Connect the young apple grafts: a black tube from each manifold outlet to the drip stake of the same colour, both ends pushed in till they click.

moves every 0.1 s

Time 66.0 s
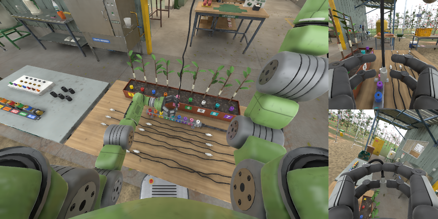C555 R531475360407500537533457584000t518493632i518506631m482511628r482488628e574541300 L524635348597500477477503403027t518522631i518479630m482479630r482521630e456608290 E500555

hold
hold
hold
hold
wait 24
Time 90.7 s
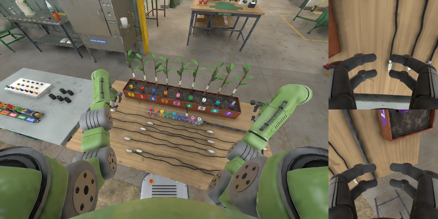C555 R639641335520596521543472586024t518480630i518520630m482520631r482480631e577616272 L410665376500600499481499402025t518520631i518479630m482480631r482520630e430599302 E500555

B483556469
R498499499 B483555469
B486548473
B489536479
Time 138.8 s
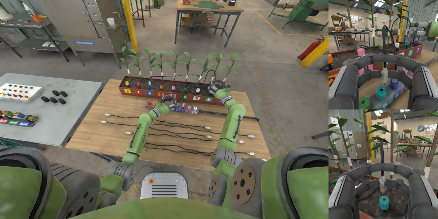C555 R590632399475500597597499525000t519494632i518505632m482511629r482487630e567629272 L518649377570501571571500430000t518508630i518498630m482491628r482515629e456639258 E500555

R501514500505500504500 L497510504500500497500
R502516500504500504500 L497512504
R501511500 L498510501
R500508499 L499508499
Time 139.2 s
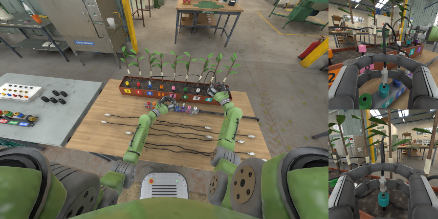C555 R590637400475494597597503525000t519494632i518505632m482511629r482487630e568631272 L517653379570499571571498430000t518508630i518498630m482491628r482515629e456640260 E500555

R499506498 L499507498
R499507498 L499507498
R499510498m500464467 L498509498r500465470
R499512499 L498511498
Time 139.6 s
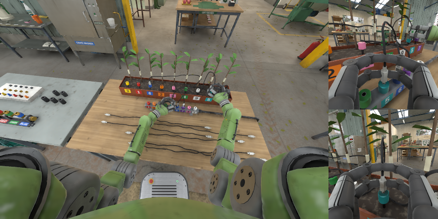C555 R591639400475493597597502525000t519494632i518505632m482511629r482488630e568632274 L517656379570498571571498430000t518508630i518498630m482491628r482514628e456641261 E500555

R500514499 L498511499
R499512499 L499511499
hold
hold
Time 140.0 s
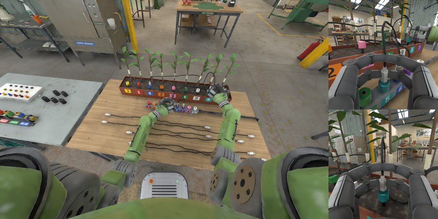C555 R591640401475493597597502525000t519494632i518505632m482511630r482488630e569632275 L518656380570498571571498430000t518508630i518498630m482492628r482514629e457641263 E500555

Rm500463466
hold
R499512499 L498510498
R499516499 L498515498
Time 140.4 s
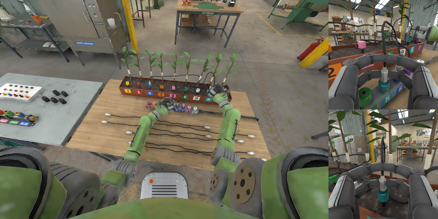C555 R591640401475493597597502525000t519494632i518505632m482511630r482488630e569632275 L517656380570498571571498430000t518508630i518498630m482492628r482514629e456641263 E500555

R499521499 L497519497
L497519497
R499520499
Rt499526474m500463464r500537465
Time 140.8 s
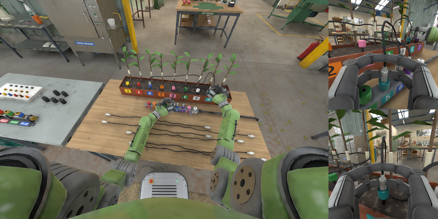C555 R591642401475493597597501525000t519494632i518504632m482510630r482488630e569632276 L517658380570497571571498430000t518508630i518498630m482492629r482514629e457641263 E500555

hold
R500514500 L498515498
R499510500 L498510498
R499505501 L498505498
R499500501499500500500 L499500499
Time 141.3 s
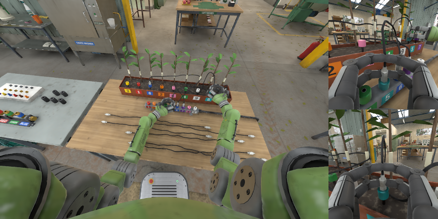C555 R591641400475494597597502525000t519494632i518504632m482510630r482488630e569632274 L517657379570498571571498430000t518508630i518498630m482492629r482514629e456641262 E500555

R499496500 L499496499
R499495500m500464465 L499495499
hold
hold
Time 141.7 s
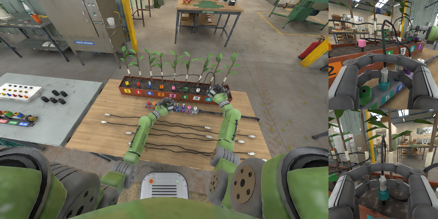C555 R590641399475495597597502525000t519494632i518504632m482510630r482488630e568632272 L517657378570499571571498430000t518508630i518498630m482492629r482514629e456641260 E500555

R499498499m500464466r500537467 L499498498t501476480i500534463m500533469
R499500499t499518483i500471472m500472477r500530478 L498500498t500483485i500526475m500526479r500472479
Rt499501494i500494491m500491493r500511493 Lt500498495i500504492m500507494r500489494
Rt499488500i500513498m500508500r500494500 Lt500510500i500485500m500491501r500504501
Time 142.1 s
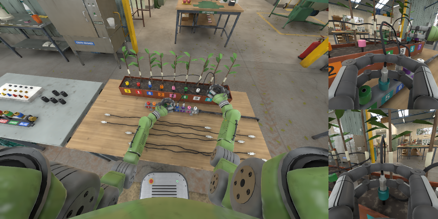C555 R590641400475494597597502525000t519492631i518504630m482511630r482487630e568632273 L517657378570498571571498430000t518510629i518496629m482491629r482515630e456641260 E500555

Rt499486499i500517498m500510500r500492500 Lt500512501i500481501m500488501r500506501
R499501500t500486500i500518500m500511501r500491500 Lt500512503i500481502m500487502r500507501
Rt500494500i500509501m500507501r500494501 L499502499t500506501i500490501m500493501
Rt500499500i500502501m500502501r500499501 Lt500501500i500498500m500498500r500501500
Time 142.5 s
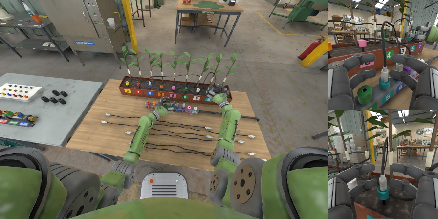C555 R590642400475494597597502525028t518478630i518521630m482521630r482479630e568632273 L517657378570499571571498430028t518522631i518478631m482479631r482521631e456641260 E500555

Rt500502500 Lm500501500
Rm500499500 Li500502500
Rm500499500r500501500 Lt500499500
hold
hold
L499500499
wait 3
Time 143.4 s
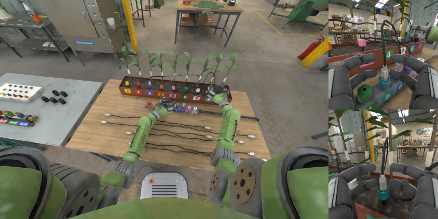C555 R590642400475494597597502525025t518480630i518520631m482520631r482480631e568632273 L517658378570499571571498430024t518520630i518480630m482480630r482521631e456641260 E500555

R503495486 L494494495501506499500
R507490472 L487488490502513498500
R507478465 L479485481501520499500
R504465467501499500500 L476483476500522501500
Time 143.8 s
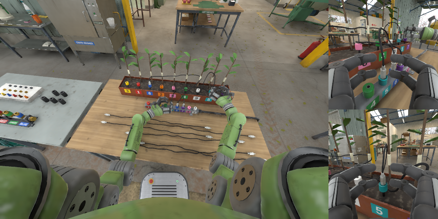C555 R593636389475494597597502525025t518480630i518520631m482520631r482480631e566634266 L511653372583497556556498417024t518520630i518480630m482480630r482520631e454640261 E500555

R502453475 L482468480499516501500
R500447483500498499500 L492450489499509501500
R496444488499496496500 L499439496
R492447490497493493500 L498437500501501501500
